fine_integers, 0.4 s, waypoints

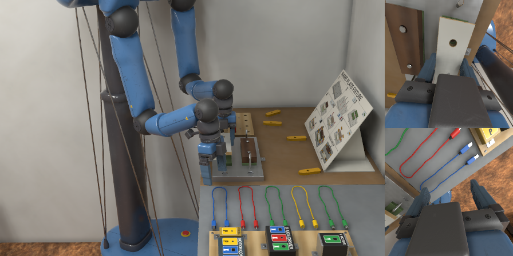R 475 -329 139, 13 -4 -99, -4 -100 4, 94. L 367 -14 85, 0 1 -100, -91 -42 0, 55. Base. Camera 1046 -1546 964, -42 79 -44, 89 46 -3
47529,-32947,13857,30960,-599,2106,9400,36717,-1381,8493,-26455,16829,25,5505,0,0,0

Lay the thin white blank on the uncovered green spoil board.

47535,-32956,13856,30960,-599,2104,9400,36736,-1355,7556,-26453,16830,32,4330,-3,-4,0
